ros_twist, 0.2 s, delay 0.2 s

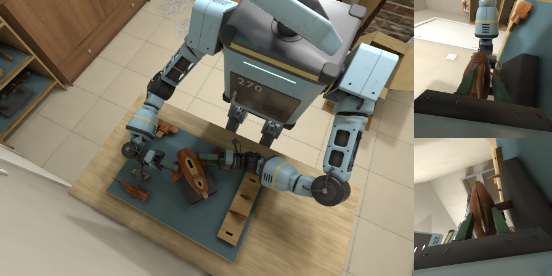R 443 -177 129, -9 99 5, -6 4 -100, 40. L 354 -108 124, 44 -90 4, 6 -2 -100, 40. Base. Camera 625 59 1030, -37 -20 -91, -48 88 0

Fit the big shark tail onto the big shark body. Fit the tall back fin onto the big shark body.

right_twist: {linear: {x: 0.050, y: -0.131, z: 0.035}, angular: {x: -0.15, y: -0.10, z: 0.05}}
right_gripper: {position: 0.040}
left_twist: {linear: {x: -0.080, y: 0.164, z: -0.008}, angular: {x: 0.00, y: 0.00, z: 0.00}}
left_gripper: {position: 0.040}
cmd_vel: {linear: {x: 0.000, y: 0.000}, angular: {z: 0.00}}
